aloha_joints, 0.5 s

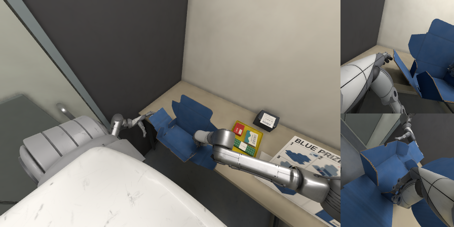R joints 60 26 -93 109 34 -47 13, 473 105 845, 25 -8 -96, -6 99 -10, 0, tips 17 40 134, 28 52 134, 6 54 134, -12 54 130. L joints -17 12 39 104 87 -72 -15, 389 439 821, 32 -77 -55, -95 -26 -19, 104, tips 6 39 115, 25 -142 112, 7 -143 112, -12 -143 108. Torso joints 812. Base. Head 39 50. Camera 113 51 1506, 50 41 -77, 63 -78 0
[-0.297, 0.214, 0.680, 1.820, 1.517, -1.252, -0.257, 1.00, 0.006, 0.039, 0.115, 0.025, -0.142, 0.112, 0.007, -0.143, 0.112, -0.012, -0.143, 0.108, 1.044, 0.450, -1.630, 1.910, 0.599, -0.827, 0.231, 0.00, 0.017, 0.040, 0.134, 0.028, 0.052, 0.134, 0.006, 0.054, 0.134, -0.012, 0.054, 0.130, 0.812, 0.000, 0.000, 0.000, 0.682, 0.869]

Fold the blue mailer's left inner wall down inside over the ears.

[-0.440, 0.213, 0.494, 2.086, 1.439, -1.036, -0.148, 1.00, 0.006, 0.039, 0.115, 0.025, -0.143, 0.112, 0.007, -0.143, 0.112, -0.012, -0.143, 0.108, 1.042, 0.449, -1.633, 1.903, 0.606, -0.821, 0.227, 0.00, 0.021, 0.067, 0.123, 0.020, 0.037, 0.126, 0.006, 0.050, 0.132, -0.011, 0.049, 0.127, 0.811, 0.000, 0.000, 0.000, 0.682, 0.870]
